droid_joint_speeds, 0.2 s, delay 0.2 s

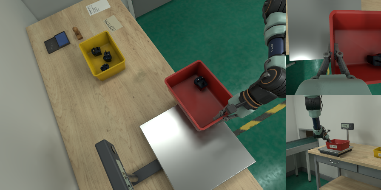R joints -44 33 64 -28 -76 43, 513 341 1004, 56 -9 -82, 1 -99 12, 2. Torso joints 432. Base. Camera 783 438 1707, -10 -43 -90, -87 47 -13

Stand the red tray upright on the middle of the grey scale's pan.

[0.00, -0.02, 0.02, 0.00, -0.01, 0.00, 1.00, 0.000, 0.164, 0.203, -0.01]
